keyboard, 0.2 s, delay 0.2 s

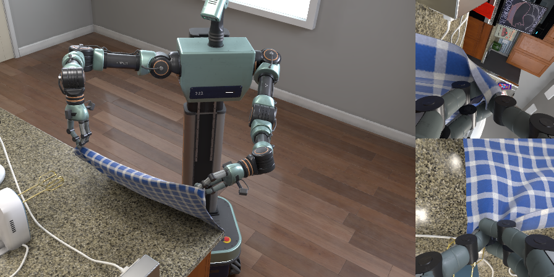R -406 888 1239, 3 98 -21, 88 -12 -46, 0, tips 0 -4 145, 12 2 147, -12 8 147. L 27 888 1023, -88 18 -45, 1 -92 -39, 0, tips 0 6 146, 12 -5 149, -12 2 146. Camera 2061, 3 56 83, 100 -6 0

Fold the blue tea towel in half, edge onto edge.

R> a2 r2 s3 k1 L> a1 r2 s1
